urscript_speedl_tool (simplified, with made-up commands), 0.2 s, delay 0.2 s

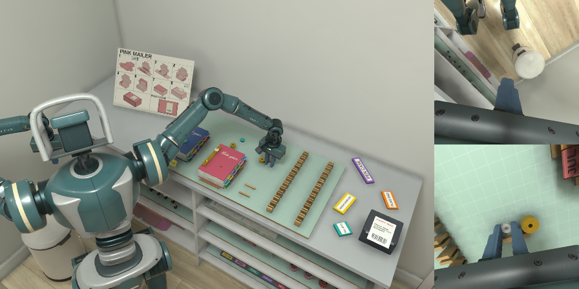R 242 1208 1147, 0 100 0, -80 0 60, 16. L -642 1078 1033, 0 100 0, -99 0 -14, 0. Base. Camera 1233, 0 69 72, 100 -1 0

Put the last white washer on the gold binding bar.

right: speedl(in_tool([0.028, 0.031, -0.073, 0.00, -0.01, -0.17]), a=5)
right: rq_move(255)
left: speedl(in_tool([0.000, 0.000, 0.000, 0.00, 0.00, 0.00]), a=5)
left: rq_move(255)
set_base([0.000, 0.000, 0.00])
